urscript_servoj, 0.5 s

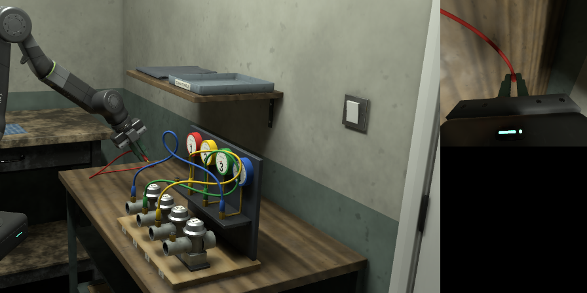R joints -46 26 101 -17 23 -70, 493 317 135, 45 29 -85, 64 56 53, 12. Torso joints 432. Base. Camera 954 -1321 648, -12 96 -27, 99 13 5
servoj([-0.7971, 0.4457, 1.7556, -0.3002, 0.4084, -1.2210])
rq_move(228)
set_torso([0.432])
set_base([0.000, 0.000, 0.0000])

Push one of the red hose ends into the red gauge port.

servoj([-0.6512, 0.3770, 1.7428, -0.0373, 0.4111, -1.2143])
rq_move(254)
set_base([0.000, 0.000, 0.0001])
